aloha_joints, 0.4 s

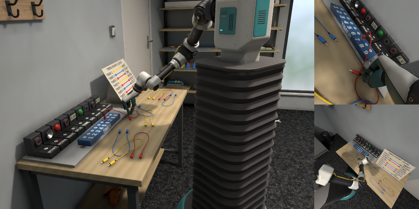R joints -29 44 90 16 -29 43, 290 -515 757, 0 1 -100, 92 -39 0, 0, tips 14 39 124, 17 48 125, 6 44 64, -10 42 57, -22 40 52. Torso joints 426. Base. Camera 957 726 1307, -54 -77 -34, -81 58 -3
[-0.502, 0.764, 1.565, 0.278, -0.506, 0.755, 0.00, 0.014, 0.039, 0.124, 0.017, 0.048, 0.125, 0.006, 0.044, 0.064, -0.010, 0.042, 0.057, -0.022, 0.040, 0.052, 0.426, 0.000, 0.000, 0.000]

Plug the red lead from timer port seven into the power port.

[-0.521, 0.748, 1.572, 0.152, -0.536, 0.928, 0.00, 0.015, 0.042, 0.124, 0.017, 0.049, 0.125, 0.006, 0.044, 0.067, -0.010, 0.041, 0.060, -0.021, 0.040, 0.054, 0.426, 0.000, 0.000, 0.000]
